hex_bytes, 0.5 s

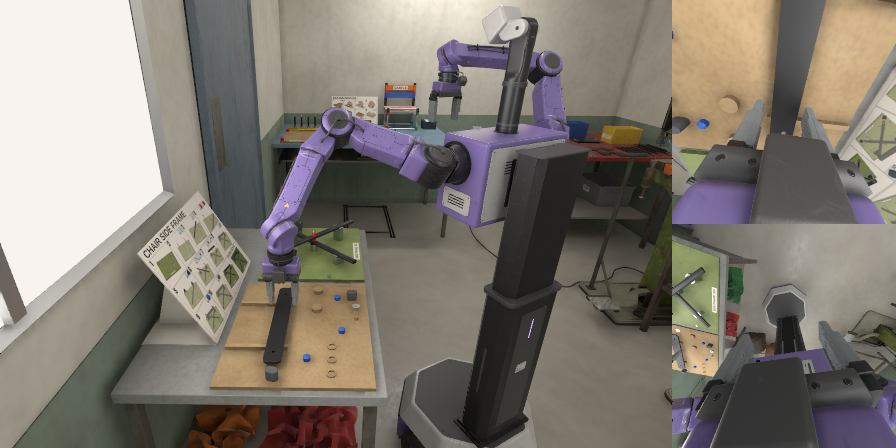R 388 238 1455, 0 100 0, 88 0 47, 94. L -140 640 908, 0 100 0, -100 0 6, 55. Base. Camera 702, 0 41 91, 100 -1 0

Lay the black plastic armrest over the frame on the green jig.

8008008008008008000008388088317EF8147B46A0800800800
